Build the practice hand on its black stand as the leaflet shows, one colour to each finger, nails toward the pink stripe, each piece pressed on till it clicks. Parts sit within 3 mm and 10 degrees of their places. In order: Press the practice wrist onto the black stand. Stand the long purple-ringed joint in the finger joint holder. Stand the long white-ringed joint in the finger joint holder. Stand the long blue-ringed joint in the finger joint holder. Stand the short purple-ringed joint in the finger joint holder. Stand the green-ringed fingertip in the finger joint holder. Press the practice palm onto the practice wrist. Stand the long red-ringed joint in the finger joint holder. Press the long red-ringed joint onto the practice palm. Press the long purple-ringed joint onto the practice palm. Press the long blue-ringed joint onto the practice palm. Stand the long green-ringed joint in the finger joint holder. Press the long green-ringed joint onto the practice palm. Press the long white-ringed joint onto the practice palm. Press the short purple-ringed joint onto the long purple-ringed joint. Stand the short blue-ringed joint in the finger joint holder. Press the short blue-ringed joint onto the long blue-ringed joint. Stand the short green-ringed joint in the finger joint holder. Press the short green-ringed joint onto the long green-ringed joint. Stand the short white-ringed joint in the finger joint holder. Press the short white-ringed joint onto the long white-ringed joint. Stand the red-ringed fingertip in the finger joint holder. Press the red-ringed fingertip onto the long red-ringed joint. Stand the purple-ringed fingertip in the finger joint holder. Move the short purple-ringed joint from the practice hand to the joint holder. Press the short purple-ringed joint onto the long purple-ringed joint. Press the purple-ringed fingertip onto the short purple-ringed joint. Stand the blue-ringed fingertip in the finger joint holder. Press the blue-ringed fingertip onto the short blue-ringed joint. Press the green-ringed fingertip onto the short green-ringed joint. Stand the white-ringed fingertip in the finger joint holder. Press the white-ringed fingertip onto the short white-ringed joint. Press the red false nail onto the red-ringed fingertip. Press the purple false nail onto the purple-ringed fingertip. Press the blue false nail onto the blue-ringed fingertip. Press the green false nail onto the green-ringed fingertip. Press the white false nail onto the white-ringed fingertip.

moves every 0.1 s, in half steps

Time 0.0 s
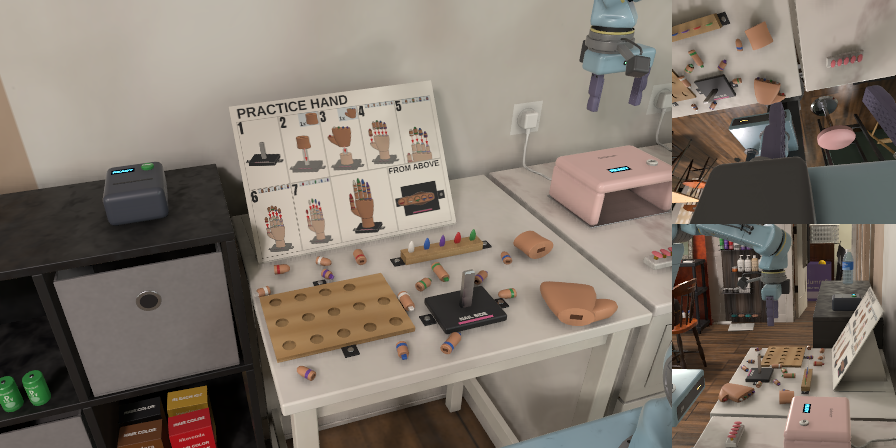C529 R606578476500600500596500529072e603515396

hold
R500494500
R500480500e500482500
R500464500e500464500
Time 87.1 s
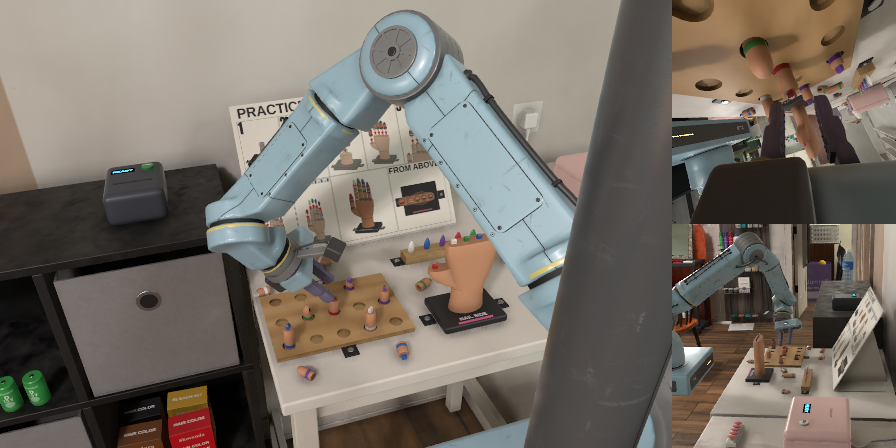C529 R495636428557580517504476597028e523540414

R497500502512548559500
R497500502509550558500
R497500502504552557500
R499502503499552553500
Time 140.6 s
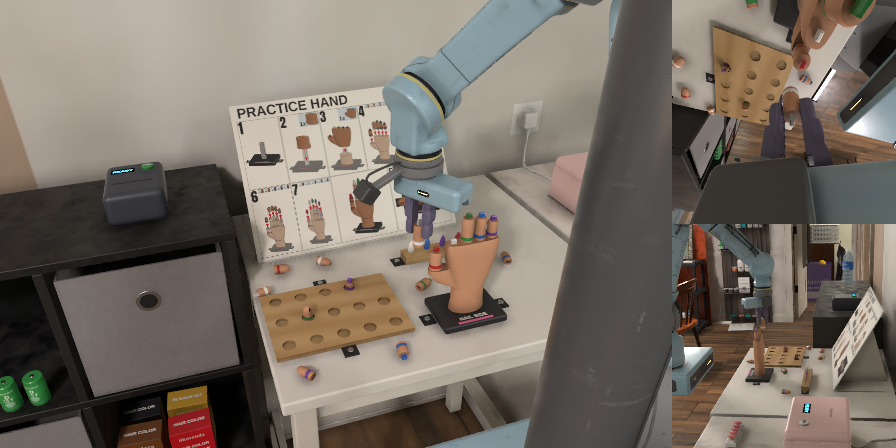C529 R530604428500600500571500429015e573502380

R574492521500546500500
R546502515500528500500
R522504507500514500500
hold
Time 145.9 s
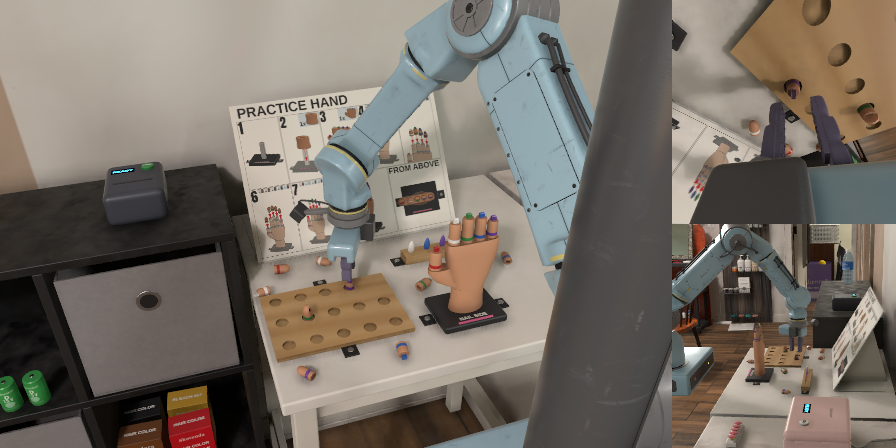C529 R503638449500600500482500402025e547528415

hold
hold
hold
R502504496
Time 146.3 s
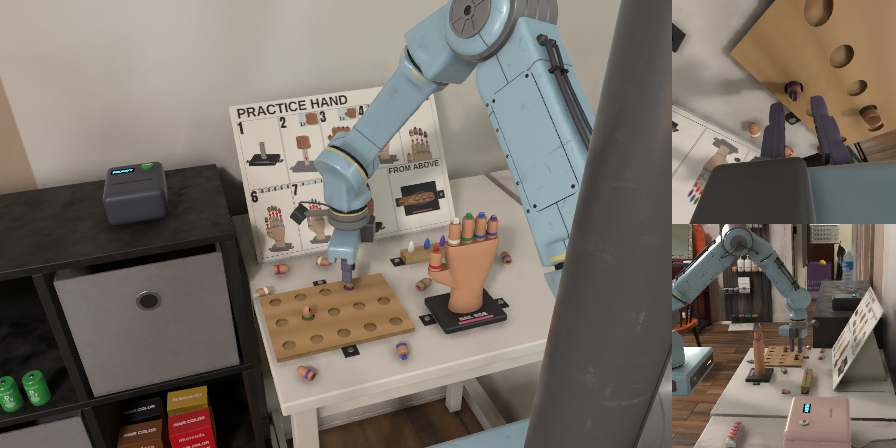C529 R503639450500600500482500402025e547528415

R503510493499502503500
R502520492
R499530496500500500500e494516513
R499526498
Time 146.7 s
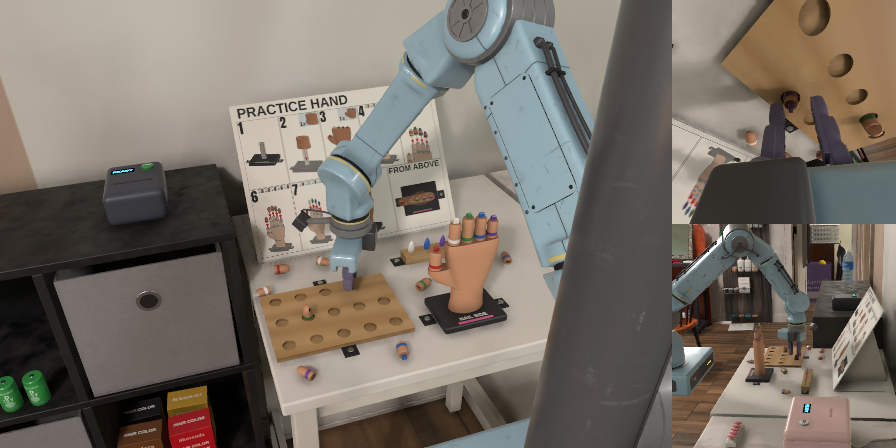C529 R503643448500600500481500402025e546530417

R500518500500500500484
hold
R501516497
hold
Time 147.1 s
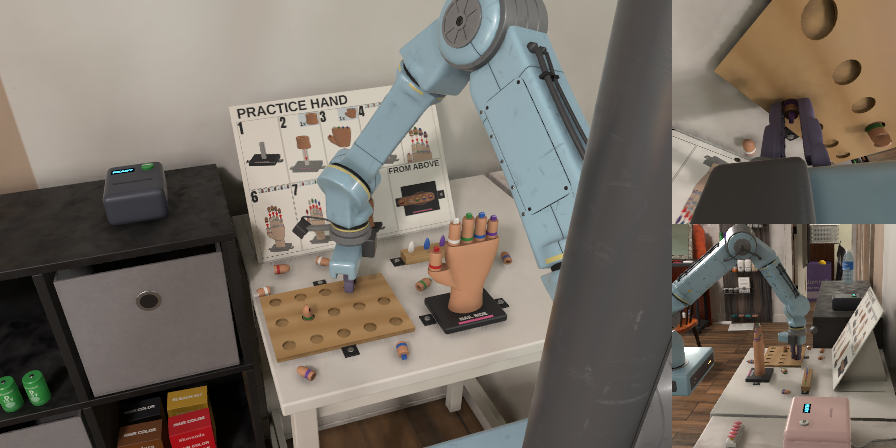C529 R503646448500600500481500402014e546531418

hold
R498500501
hold
R500500500500500500490
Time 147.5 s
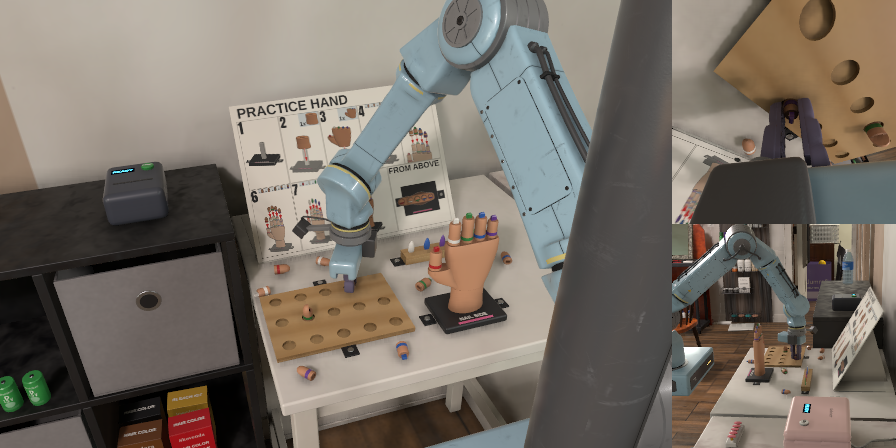C529 R503646448500600500481500402013e545531418

hold
hold
R500498500
R500494500
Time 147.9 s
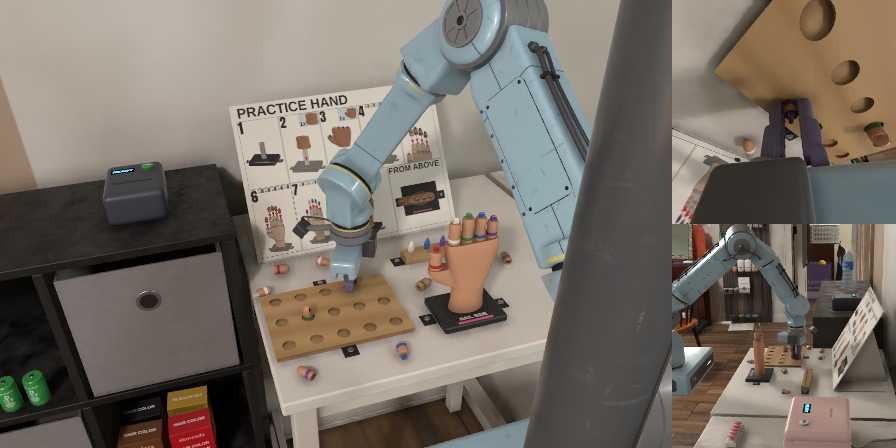C529 R503646448500600500481500402013e545531418

R500486500
R504464499500498500500
R514440496500494500500
R537418490500486500500
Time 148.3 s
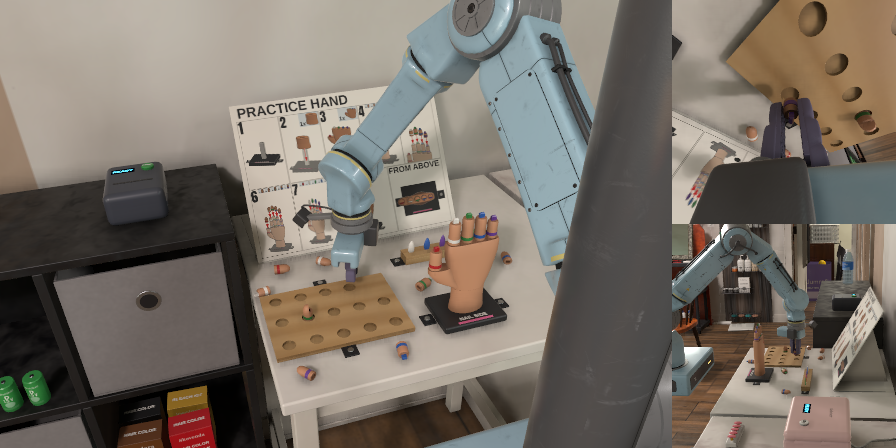C529 R505638448499600500483500401013e549526414

R561406484500478500500e572440449
R585402480500468500500e587436436
R598400479499462498500e587436424
R602402477499462498500e578440414
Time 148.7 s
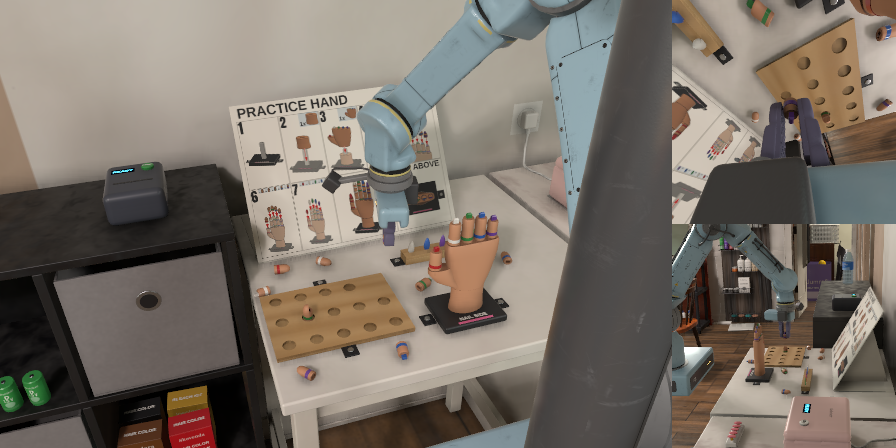C529 R521617444499600501506501400013e566512400

R604404473499460498500e567444404
R606414472499458498500e553454401
R605428475499460498500
R596454478499464498500
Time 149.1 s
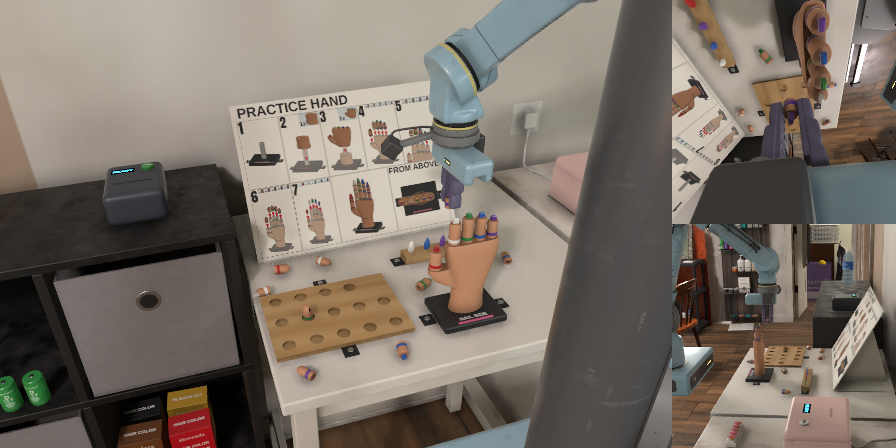C529 R544598439500600501535501406013e577502379

R582478480498468501500
R556504487498478501500
R531518492499488498500
R512520497
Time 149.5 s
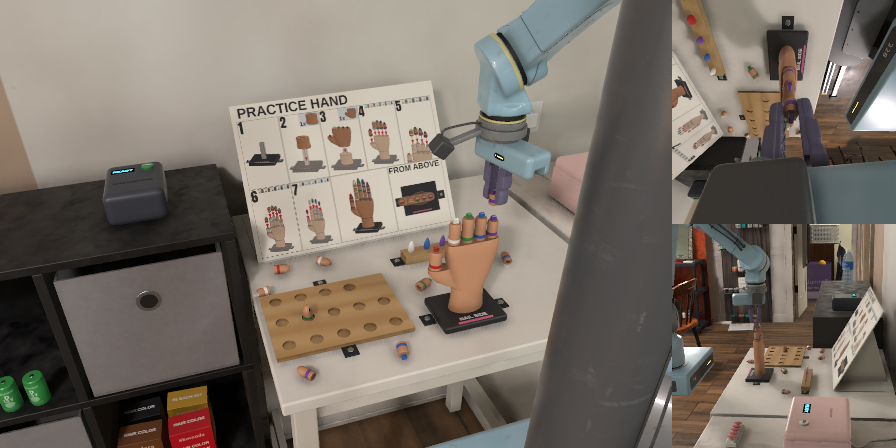C529 R557597435499600500551500414013e580500372

R504516499500498500500
hold
hold
hold
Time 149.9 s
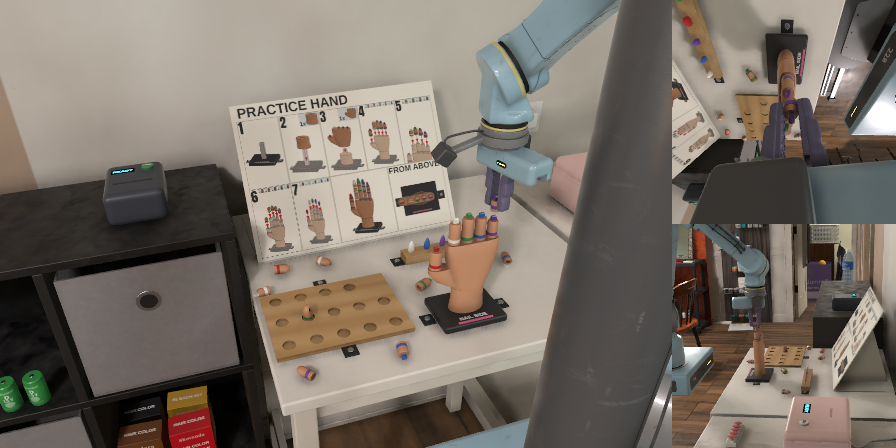C529 R557599435499600500552500414013e581500373

R498504501502502499500
R498508501503502498500
R499508503503502498500
R499506503
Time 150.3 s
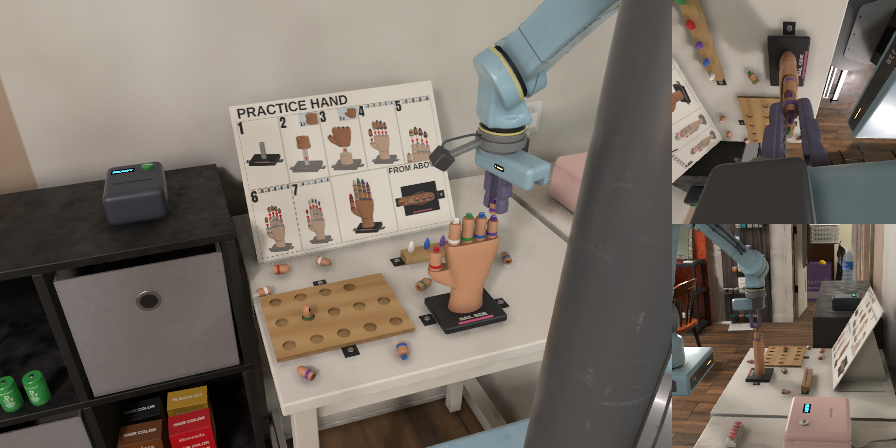C529 R557601436501600502550501414013e580500374

R500510500
R500512500
R500512500
R500514500
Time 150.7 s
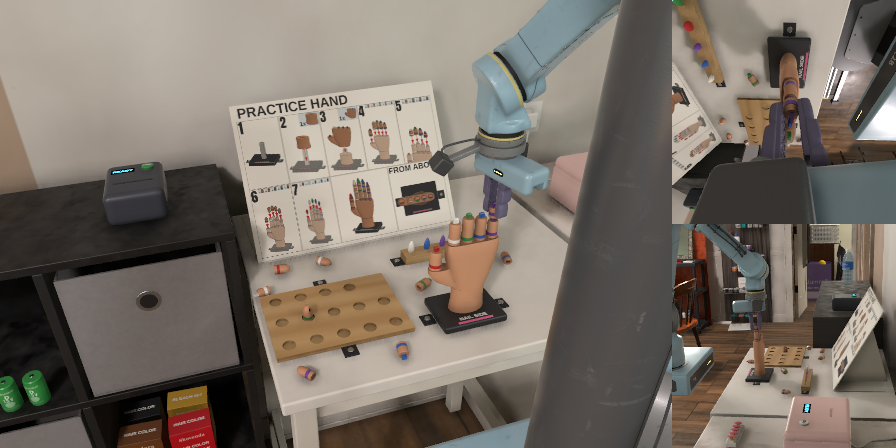C529 R557603436501600502550501414013e581501375

R500518500
R500518500
R500516500
hold
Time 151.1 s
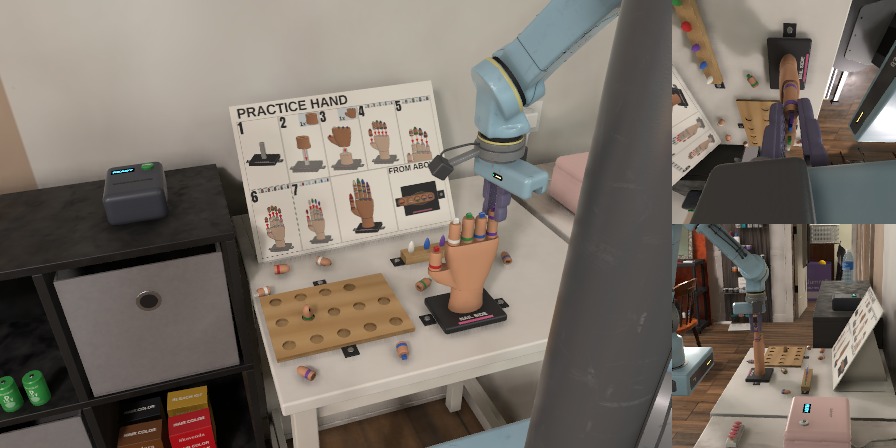C529 R557604436501600502551501414013e581501376

R500508500
R500504500
R500500500
R500496500
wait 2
R500498500
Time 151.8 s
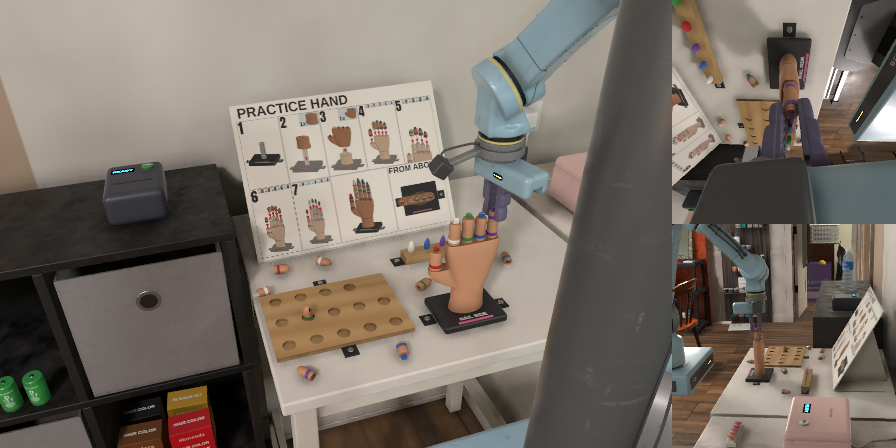C529 R557604436501600502550501414013e581501376

R500500500500500500510
hold
hold
hold
hold
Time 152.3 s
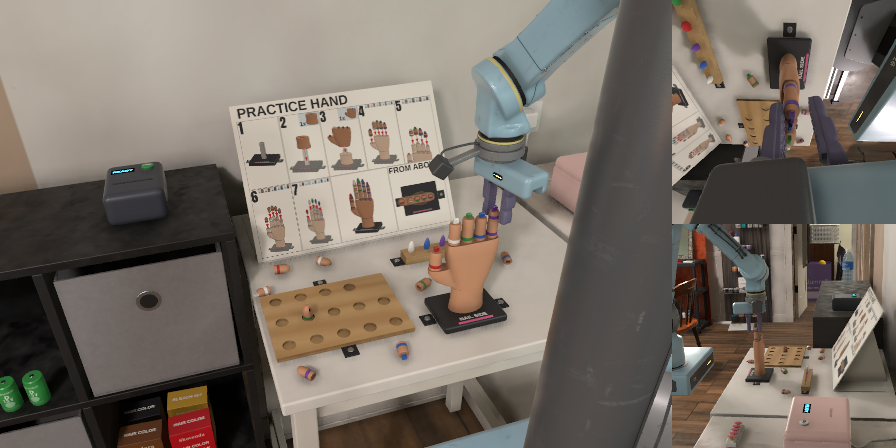C529 R557604436501600502550501414023e581501376

R499502503
R496500505
R498488504
R497472499
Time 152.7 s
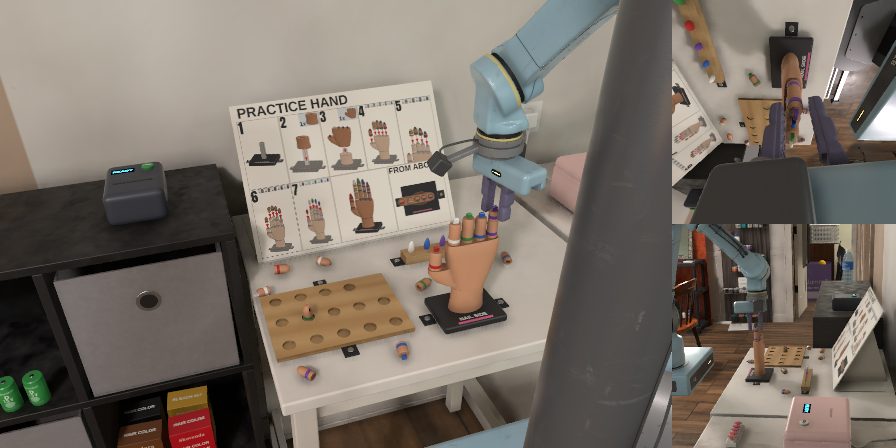C529 R557602437501600502550501414023e581501376

R491458494500494500500
R480452484499482498500
R457466466499462498500
R435488452499444498500e480490470
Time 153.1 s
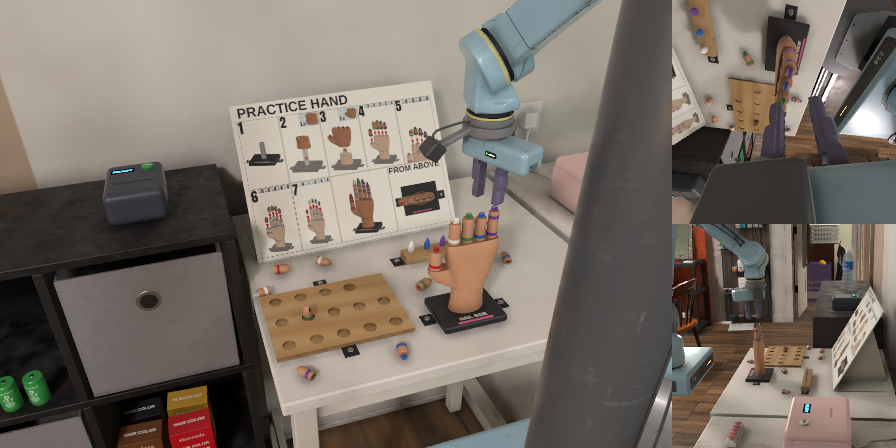C529 R552594433501600502563500422023e576498368

R419510441498430501500
R413528435498424501500
R408554431499422498500
R413578435499424498500
